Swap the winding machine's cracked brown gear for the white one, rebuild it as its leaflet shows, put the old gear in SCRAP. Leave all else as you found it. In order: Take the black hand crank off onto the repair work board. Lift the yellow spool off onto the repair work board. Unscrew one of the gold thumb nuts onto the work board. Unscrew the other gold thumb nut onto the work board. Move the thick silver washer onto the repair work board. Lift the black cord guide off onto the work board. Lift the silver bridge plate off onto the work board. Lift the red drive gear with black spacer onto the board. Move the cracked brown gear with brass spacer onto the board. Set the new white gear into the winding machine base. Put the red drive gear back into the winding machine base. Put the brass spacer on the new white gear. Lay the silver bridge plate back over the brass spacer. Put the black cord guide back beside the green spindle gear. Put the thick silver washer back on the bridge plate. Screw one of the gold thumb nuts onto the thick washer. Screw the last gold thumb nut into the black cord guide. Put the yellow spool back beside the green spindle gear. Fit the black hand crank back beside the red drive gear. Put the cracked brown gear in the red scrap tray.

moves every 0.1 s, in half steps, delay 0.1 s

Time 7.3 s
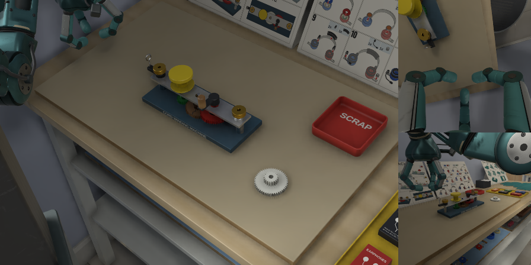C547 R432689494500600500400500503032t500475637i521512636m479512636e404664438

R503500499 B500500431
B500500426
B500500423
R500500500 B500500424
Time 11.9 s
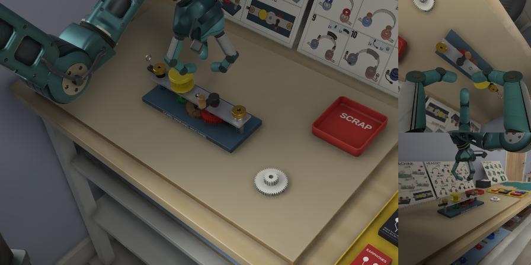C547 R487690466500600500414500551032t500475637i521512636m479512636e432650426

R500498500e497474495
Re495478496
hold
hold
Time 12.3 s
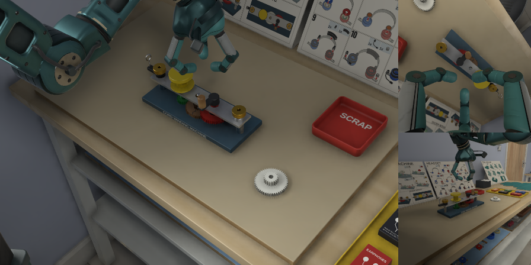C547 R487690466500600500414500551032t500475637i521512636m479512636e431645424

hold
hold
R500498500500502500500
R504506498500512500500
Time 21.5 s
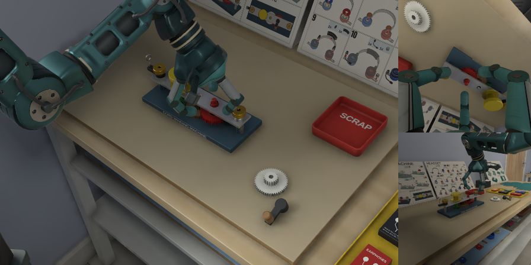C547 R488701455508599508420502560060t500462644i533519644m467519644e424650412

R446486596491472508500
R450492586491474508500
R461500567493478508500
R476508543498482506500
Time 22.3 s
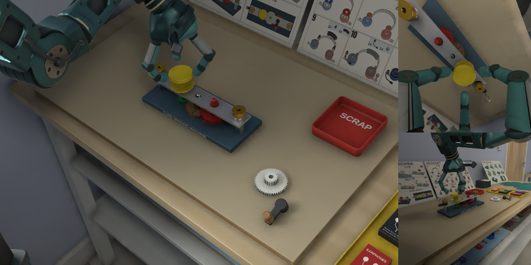C547 R474701478500600500407501537060t500462644i533519644m467519644e425645427

hold
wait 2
R501514498
R501528498
R500536500
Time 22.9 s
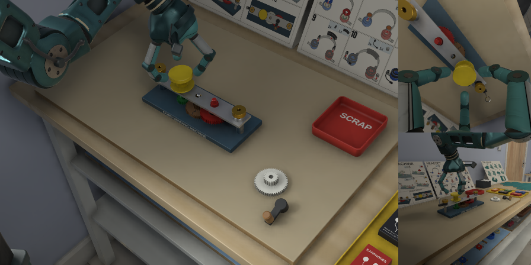C547 R474702478500600500407500538060t500462644i533519644m467519644e425645427

R502536501
R502530501
R500522500
hold
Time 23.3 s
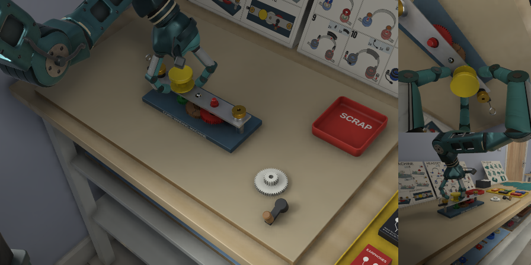C547 R474709479500600500407500538060t500462644i533519644m467519644e426644428

R500504500
hold
Rt500504496i495497493m505497493
Rt500511492i490494492m510494492
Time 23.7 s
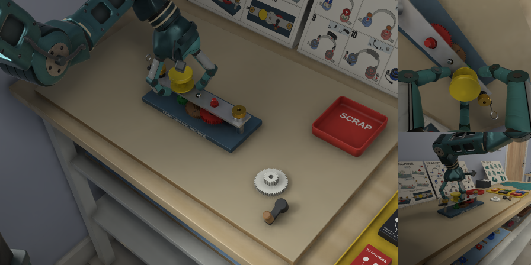C547 R474710479500600500407500538059t500462644i533519644m467519644e426644428

Rt500511493i490494494m510494494
Ri492495498m509495498
Rt500503499i491495499m509495499
Rt500502500i489494499m511494499
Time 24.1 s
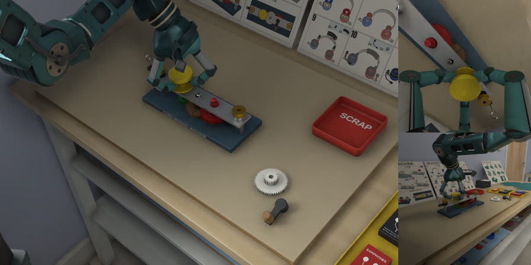C547 R474710479500600500407500538034t500474636i521512637m479512637e426644428

Rt500503500i495497499m505497499
Rt500504500i499500500m504497500
Rt500508500m499500500
R501500498t500505500i498499499m501499499
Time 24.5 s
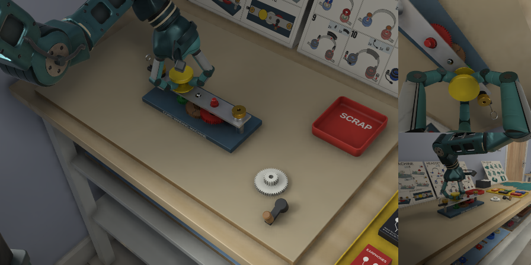C547 R474710479501600500407500538023t500478636i517510637m485509637e426644428

Rt500502498i493496496m506497496
Rt500506494i485491489m514492489
Rt500512490i479488482m520488483
hold
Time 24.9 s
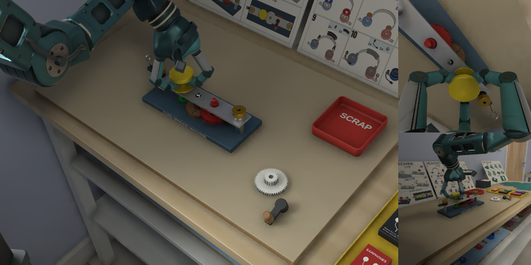C547 R474710478500600500407500538019t500481635i515509636m486508636e426644428

hold
Rt500510493
Ri479488483
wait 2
R500482500
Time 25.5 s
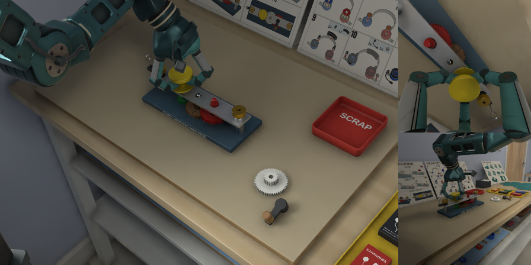C547 R474710478500600500407500538018t500482634i515509636m486508636e426644428

R500466500
R503462500
R503468500
R503470500
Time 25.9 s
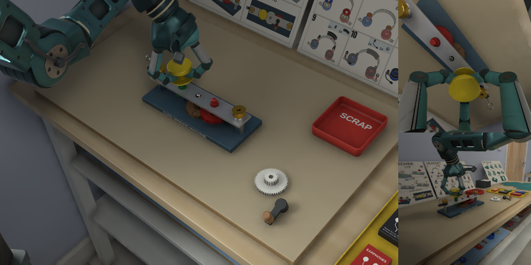C547 R474705478500600500407500538018t500482634i515509636m486508636e425645427

R497470500
R480478501
R458488506
R428502510
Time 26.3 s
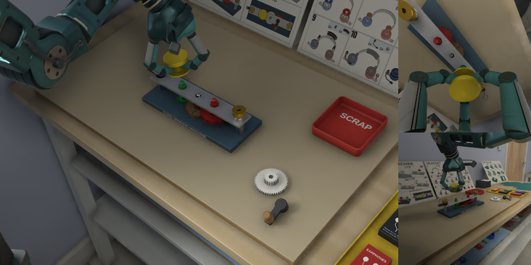C547 R472699479500600500407500538018t500482634i515509636m486508636e425645427

R405518513
R395528515
R395536515t500510494i479489481m520489483
R405552513
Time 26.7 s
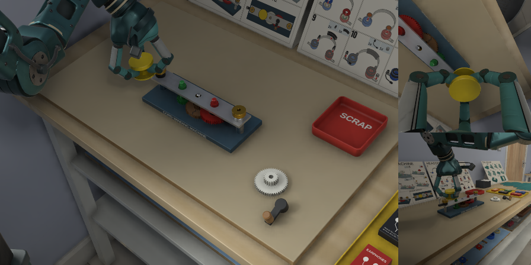C547 R452703482501600500407501538018t500482634i515509636m486508636e417647425

R420566510
R444576507
R466574505
R486558501
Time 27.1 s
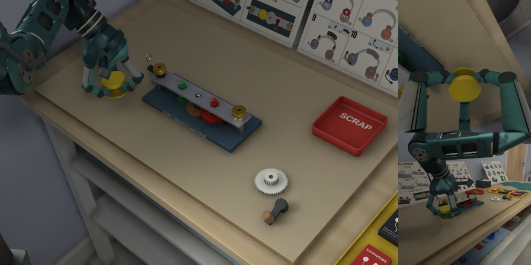C547 R437718483501600499407501538018t500482634i515509636m486508636e411647426

R497538503
R502518501
hold
hold
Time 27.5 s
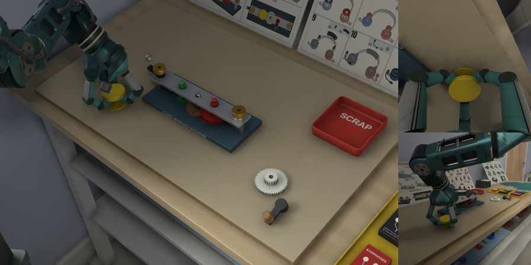C547 R436725484500600500407500538018t500482634i515509636m486508636e411646428

hold
Rt500509495i479489481m520489483
R500500500t500505498i488494492m511494493
Rt500501500i499500500m501500500
Rt500499500i501500500m499500500
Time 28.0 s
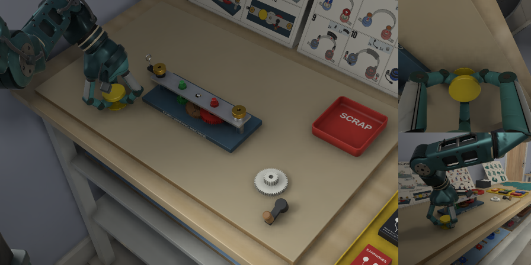C547 R436725484500600500407500538018t500481635i515509637m486508636e411646428

Rt500498499i501501500m499501500
Rt500498499i501501499m498501499
Rt500498499i502501499m498501499
Rt500492501i509505500m491505500
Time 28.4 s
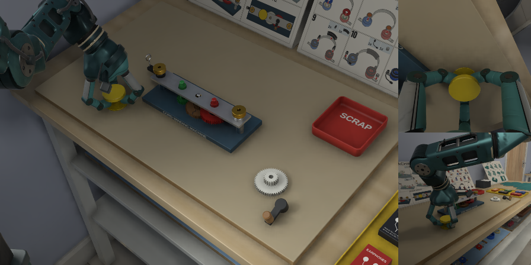C547 R436724484500600500407500538023t500479634i517510637m484509636e411646428

Rt500488505i512507502m487508503
Rt500486510i513508507m486508508
Rt500492507
Rt500496504
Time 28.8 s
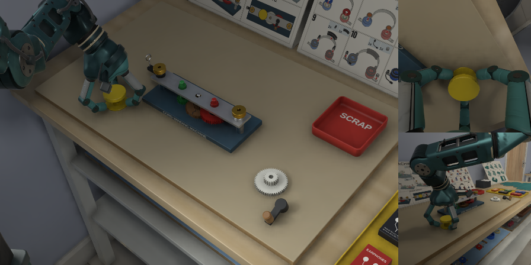C547 R436724484500600500407500538053t500465642i530517641m470517641e411646428

Rt500498501m498501502
Ri501501501m498501501
Rt500499499i501501501m498501501
R500490500m497502501
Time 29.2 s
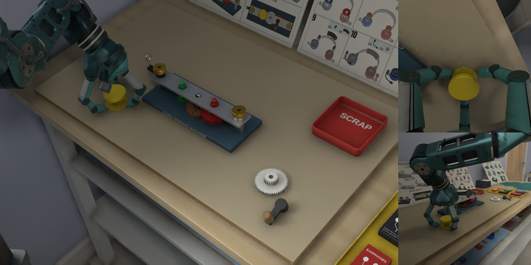C547 R436724484500600500407500538056t500464643i532519643m469518643e411646428

R500466500t500499500i501501502
R504436501t500499501i500500501m499501500
R509412502500504500500
R527406505500510500500t500504496i495497492m506497492
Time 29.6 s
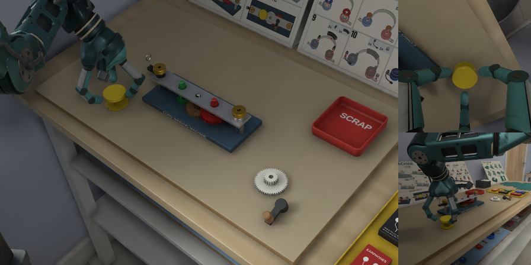C547 R437715484501600500407501538060t500462643i533519645m466519644e411647426

R552414510500520500500t500511493i490494492m510494493
R575434517500528500500t500505498i497498500m503498500
R588460520499534502500t500506498i492496499m508495499
R587490519499534502500t500496500i499500498m501499498
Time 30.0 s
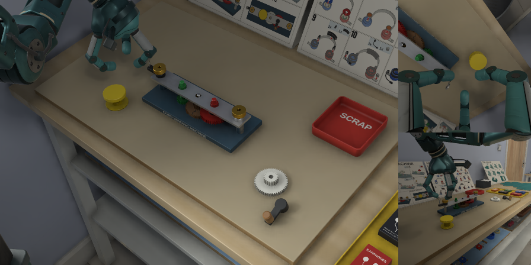C547 R449699486500600501415500552045t500470639i527515640m473516640e415645430

R571516516500528500500t500503497i501500496m500500496
R546530511501518498500t500499498i500500498m501500498
R523532504500510497500t500502499
R507524501t500502500i498499500
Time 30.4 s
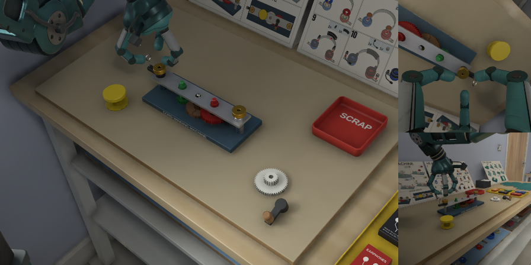C547 R462702489500600500425500566040t500471636i525514637m476514636e424639439

R500512500500500500500t500506498i495497497m505497497
Rt500511495i488493493m511494493
Rt500501500i498499500m502499500
Rt500497502i504502503m496503503
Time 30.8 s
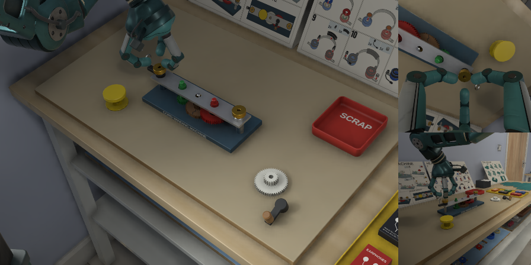C547 R462705489500600500426500567023t500479633i517510632m483510632e425638440

R500500500t500495503
hold
hold
R500514500
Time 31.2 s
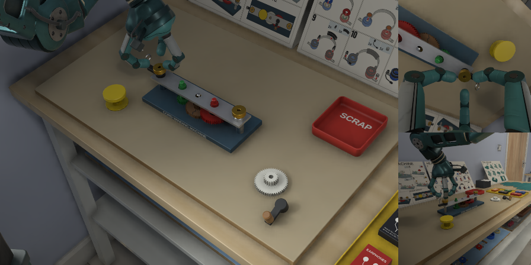C547 R462705489500600500426500567035t500474636i522513636m478513636e425638440

R500528503
R499530502500502500500
R499524502
R500514500
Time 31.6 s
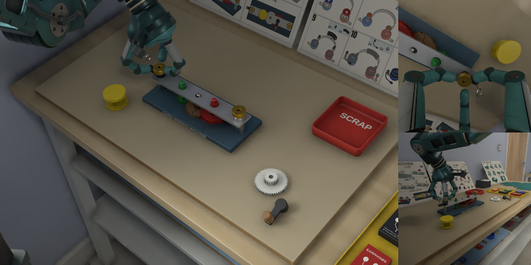C547 R462710489500600500426500567035t500474637i522513636m477513636e425637441

hold
hold
Rt500504500i498499500m502499500
Rt500507500i496498500m504498500
Ri496498500
